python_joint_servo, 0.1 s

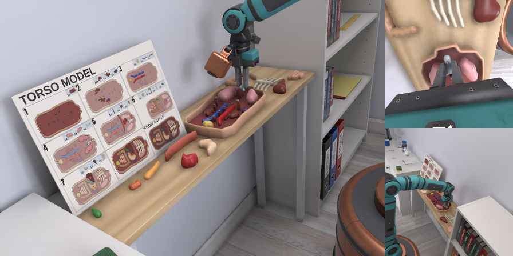R joints 15 2 114 0 64 -89, 621 -152 808, 1 0 -100, -96 29 -1, 14. Camera 411 1032 1292, 29 -83 -47, -96 -26 -13
arm.servo_j([0.266, 0.031, 1.993, 0.000, 1.109, -1.547])
arm.gripper.move(0.014)

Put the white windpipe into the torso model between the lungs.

arm.servo_j([0.266, 0.045, 2.019, 0.000, 1.070, -1.547])
arm.gripper.move(0.012)
